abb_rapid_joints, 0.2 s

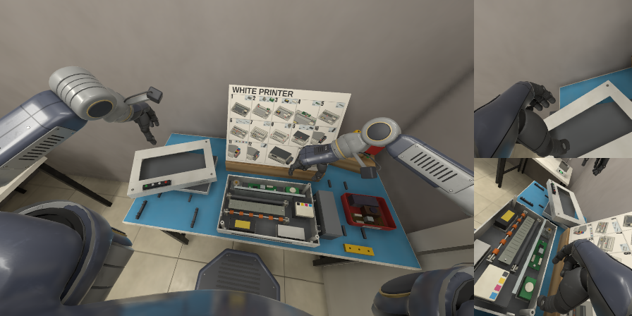R joints 63 83 -91 99 114 -68 -52, 416 -171 961, -5 2 -100, 11 99 1, 42, tips 15 8 124, 15 85 125, 6 44 74, -10 40 66, -22 39 59. L joints 81 91 -71 119 68 -84 59, 442 335 1072, 4 -4 -100, -92 -38 -2, 68, tips 15 -5 124, 21 -88 126, 3 -88 126, -12 -88 122, -27 -90 109. Torso joints 579. Base. Camera 106 11 1432, 60 9 -80, 15 -99 0
T_ROB_R: MoveAbsJ [62.9,83.1,-90.9,99.4,113.9,-67.5,-52.4], vmax, fine, tool0;
T_ROB_R: g_MoveTo 41.7;
T_ROB_R: Set_thumb [15.3,7.8,124.4];
T_ROB_R: Set_index [15.2,85.3,125.4];
T_ROB_R: Set_middle [6.2,43.5,74.0];
T_ROB_R: Set_ring [-9.7,40.3,65.8];
T_ROB_R: Set_little [-21.7,38.9,59.4];
T_ROB_L: MoveAbsJ [81.4,91.0,-71.4,118.5,68.1,-83.7,59.2], vmax, fine, tool0;
T_ROB_L: g_MoveTo 67.9;
T_ROB_L: Set_thumb [15.3,-4.9,124.2];
T_ROB_L: Set_index [21.0,-87.8,125.5];
T_ROB_L: Set_middle [3.5,-87.9,125.6];
T_ROB_L: Set_ring [-12.4,-88.5,121.8];
T_ROB_L: Set_little [-27.4,-90.2,108.9];
Set_torso [578.6];
Set_base [0.0,0.0,0.0];

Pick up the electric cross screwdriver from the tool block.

T_ROB_R: MoveAbsJ [63.7,86.8,-85.4,98.0,117.6,-71.7,-49.9], vmax, fine, tool0;
T_ROB_R: g_MoveTo 42.1;
T_ROB_R: Set_thumb [15.3,7.9,124.4];
T_ROB_R: Set_middle [6.2,43.7,73.9];
T_ROB_R: Set_ring [-9.8,40.1,65.4];
T_ROB_R: Set_little [-21.6,38.9,59.5];
T_ROB_L: MoveAbsJ [81.5,90.6,-72.0,118.8,67.5,-83.4,59.4], vmax, fine, tool0;
T_ROB_L: g_MoveTo 68.2;
T_ROB_L: Set_thumb [15.4,-4.5,124.2];
T_ROB_L: Set_index [21.0,-88.0,125.5];
T_ROB_L: Set_middle [3.5,-88.1,125.6];
T_ROB_L: Set_ring [-12.4,-88.6,121.8];
T_ROB_L: Set_little [-27.6,-91.1,108.9];
Set_torso [582.1];
Set_base [-0.1,0.1,0.0];
